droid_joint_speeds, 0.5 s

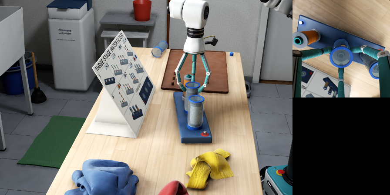R joints 117 9 -114 69 -62 80 161, 597 70 957, 0 0 -100, 32 95 0, 50, tips 0 -32 199, 27 16 199, -27 15 199. Torso joints 281. Base. Camera 1021 1439 1642, -16 -88 -46, -98 18 0

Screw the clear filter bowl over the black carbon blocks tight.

[-0.02, 0.01, 0.03, -0.01, -0.03, 0.02, -0.28, 0.69, 0.000, -0.027, 0.005, 0.036, 0.021, 0.010, -0.035, 0.022, 0.010, 0.000, 0.000, 0.000, 0.000]
